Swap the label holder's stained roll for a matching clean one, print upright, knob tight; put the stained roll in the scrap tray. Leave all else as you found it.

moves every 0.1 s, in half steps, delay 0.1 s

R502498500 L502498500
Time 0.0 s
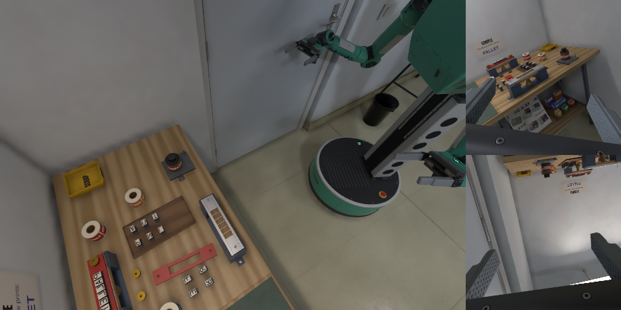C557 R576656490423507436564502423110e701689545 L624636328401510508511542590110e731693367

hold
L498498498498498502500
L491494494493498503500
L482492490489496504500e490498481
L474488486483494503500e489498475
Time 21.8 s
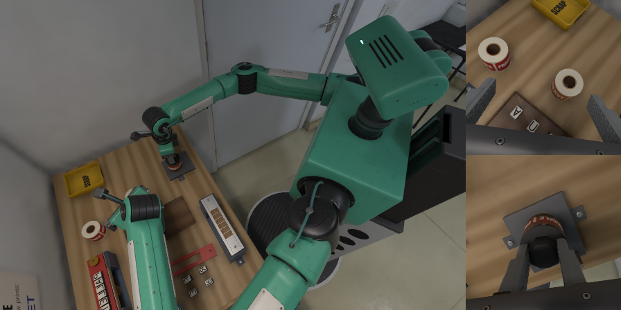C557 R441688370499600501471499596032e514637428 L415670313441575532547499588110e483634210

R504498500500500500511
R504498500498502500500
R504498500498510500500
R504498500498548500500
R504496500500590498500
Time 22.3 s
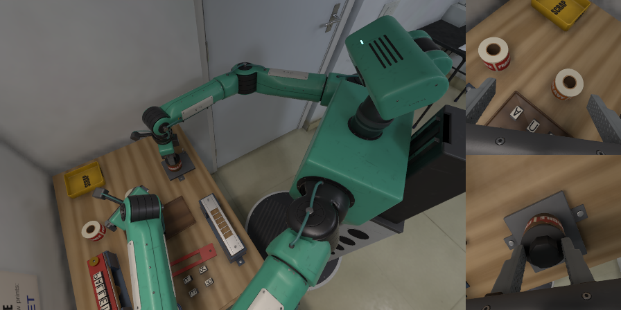C557 R442688369499600500477500597043e514638428 L415670313441575532547499588110e483634210

R504498502500612498500
R502498502500616500500
R502498500500616500500
R504498500498616500500e498516494
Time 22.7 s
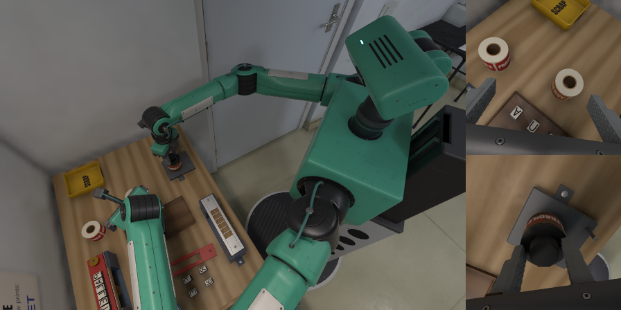C557 R442688369500600500543500590043e514639428 L415670313441575532547499588110e483634210

R504498500498614500500
R502498502500614500500
R502498502500616498500
R504498500500616498500
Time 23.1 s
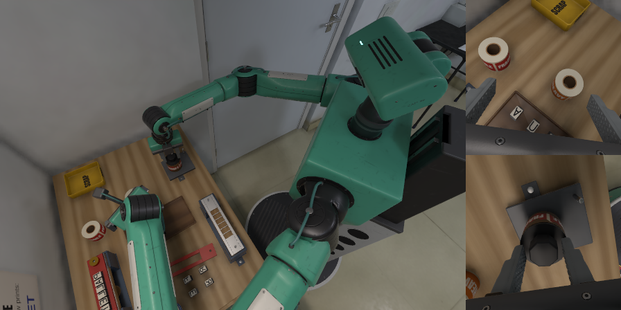C557 R442688370499600500596500529043e515641428 L415670313441575532547499588110e483634210

R502498500500616500500e500518490
R502498500500616500500
R504500500500616500500
R504498500500616500500
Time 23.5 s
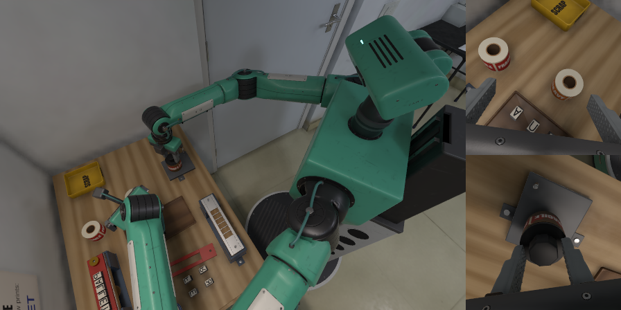C557 R442688369500600500585500448043e515644427 L415670313441575532547499588110e483634210

R502498500500616500500
R502498500500616500500
R504498502500616500500e500520490
R504498502500616500500
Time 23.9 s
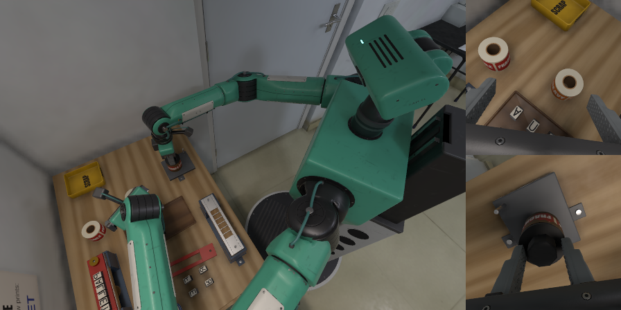C557 R442688369500600500519500402043e515646426 L415670313441575532547499588110e483634210

R502498500498616498500
R502498500498616498500e498496496
R502498502500616500500
R504496502502616500500
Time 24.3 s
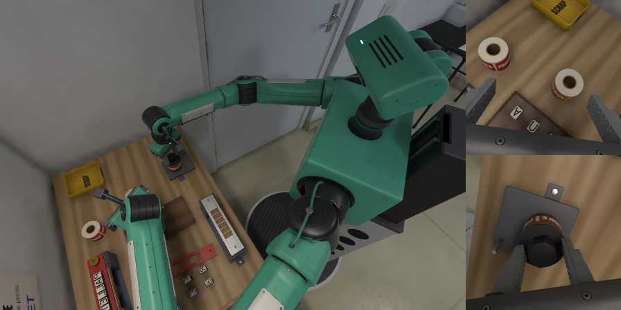C557 R442688369500600499440500420043e515649425 L415670313441575532547499588110e483634210

R504498500500616498500e498500494
R502498500500616498500e500494498
R502498502500616500500
R504498500500608500500
